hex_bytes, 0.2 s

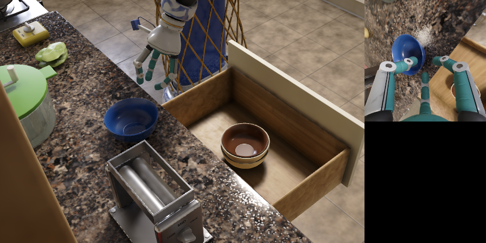R -142 722 892, -44 85 -29, 71 53 47, 37, tips 0 -27 147, 23 13 147, -23 13 147. Camera 1096, -5 70 71, 100 8 0

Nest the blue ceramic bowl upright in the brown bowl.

74C8067E680677773ABC6800800800800800800800800800
